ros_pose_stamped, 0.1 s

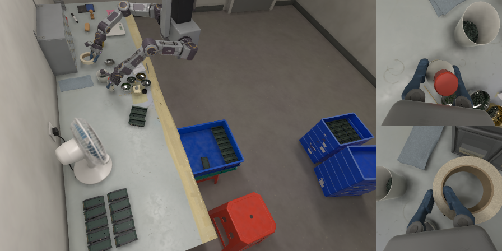R 580 -224 68, 55 33 -76, 51 -86 0, 15. L 540 58 71, 31 -39 -87, -78 -62 0, 41. Base. Camera 725 1215 1296, -36 -43 -83, -87 47 13
right_pose: {position: {x: 0.5799, y: -0.2239, z: 0.0679}, orientation: {x: -0.905, y: -0.251, z: -0.331, w: 0.090}}
right_gripper: {position: 0.0149}
left_pose: {position: {x: 0.5405, y: 0.0585, z: 0.0714}, orientation: {x: 0.871, y: -0.419, z: 0.232, w: 0.111}}
left_gripper: {position: 0.0414}
base: {forward: 0.0000, left: 0.0000, turn_left: 0.000}

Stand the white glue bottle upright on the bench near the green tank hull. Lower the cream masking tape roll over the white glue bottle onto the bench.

right_pose: {position: {x: 0.5498, y: -0.2161, z: 0.1282}, orientation: {x: -0.904, y: -0.260, z: -0.327, w: 0.095}}
right_gripper: {position: 0.0004}
left_pose: {position: {x: 0.5404, y: 0.0585, z: 0.0976}, orientation: {x: 0.870, y: -0.420, z: 0.232, w: 0.111}}
left_gripper: {position: 0.0324}
base: {forward: -0.0001, left: 0.0001, turn_left: 0.000}
